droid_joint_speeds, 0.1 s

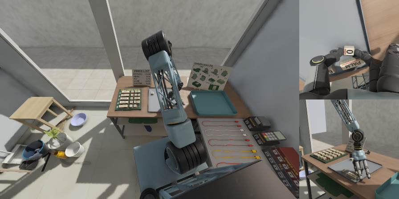R joints -5 51 -36 118 57 31 58, 563 -243 33, -2 -3 -100, -66 -75 4, 29, tips 0 -28 176, 30 117 163, 0 25 178, -30 116 164. Torso joints 563. Camera 13 181 908, 60 -18 -78, -29 -96 0

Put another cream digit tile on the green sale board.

[-0.06, -0.07, -0.07, 0.02, -0.07, 0.06, 0.06, 0.90, 0.000, 0.000, 0.000, 0.000, 0.000, 0.000, 0.000, 0.000, 0.000, 0.000, 0.000, 0.000, 0.000]
